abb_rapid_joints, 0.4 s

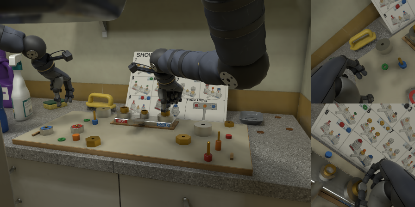R joints 34 16 -53 79 5 -66 55, 599 -83 70, 3 0 -100, 100 -6 3, 7, tips 18 31 107, 18 61 108, 7 45 63, -10 42 56, -22 42 51. L joints 52 59 -84 103 27 -49 69, 531 283 110, 0 0 -100, -100 -2 0, 43, tips 15 -18 125, 23 -76 126, 6 -76 125, -10 -40 66, -21 -39 59. Torso joints 907. Camera -263 -254 335, 94 23 -26, 23 -97 -1
T_ROB_R: MoveAbsJ [33.9,16.0,-52.9,79.3,4.9,-65.5,55.1], vmax, fine, tool0;
T_ROB_R: g_MoveTo 7.4;
T_ROB_R: Set_thumb [17.5,30.6,106.9];
T_ROB_R: Set_index [17.8,61.2,108.4];
T_ROB_R: Set_middle [6.5,44.6,62.6];
T_ROB_R: Set_ring [-10.0,42.0,56.3];
T_ROB_R: Set_little [-21.7,41.7,51.3];
T_ROB_L: MoveAbsJ [52.3,58.6,-84.2,102.9,26.9,-49.3,69.0], vmax, fine, tool0;
T_ROB_L: g_MoveTo 42.8;
T_ROB_L: Set_thumb [14.8,-17.9,124.6];
T_ROB_L: Set_index [23.5,-75.7,125.6];
T_ROB_L: Set_middle [6.1,-75.7,125.4];
T_ROB_L: Set_ring [-9.8,-40.1,66.2];
T_ROB_L: Set_little [-21.0,-39.4,59.3];
Set_torso [907.1];

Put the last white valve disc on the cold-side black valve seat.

T_ROB_R: MoveAbsJ [33.9,16.0,-52.9,79.1,5.0,-65.4,55.1], vmax, fine, tool0;
T_ROB_R: g_MoveTo 10.6;
T_ROB_R: Set_thumb [17.7,27.6,106.8];
T_ROB_R: Set_index [17.8,63.4,108.3];
T_ROB_R: Set_middle [6.5,44.6,62.5];
T_ROB_R: Set_ring [-10.0,41.2,56.3];
T_ROB_R: Set_little [-21.0,40.8,52.0];
T_ROB_L: MoveAbsJ [52.4,58.5,-84.2,102.8,26.9,-49.3,69.0], vmax, fine, tool0;
T_ROB_L: Set_thumb [14.8,-18.1,124.6];
T_ROB_L: Set_index [23.5,-75.9,125.6];
T_ROB_L: Set_middle [6.1,-75.6,125.4];
T_ROB_L: Set_ring [-9.7,-39.9,66.9];
T_ROB_L: Set_little [-21.5,-39.3,59.0];
